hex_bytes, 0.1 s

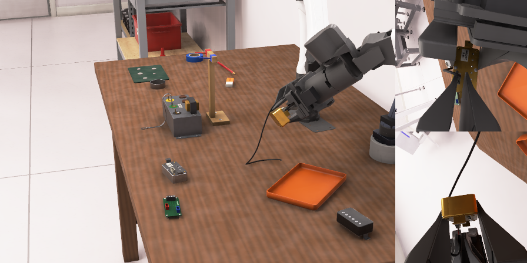R 167 554 1373, -57 14 -81, 55 79 -25, 38. L 193 517 1351, -63 63 44, 56 77 -30, 9. Camera 706, -1 39 92, 100 3 0

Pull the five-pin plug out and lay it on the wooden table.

802806801800800800A11800806802800800800FFF
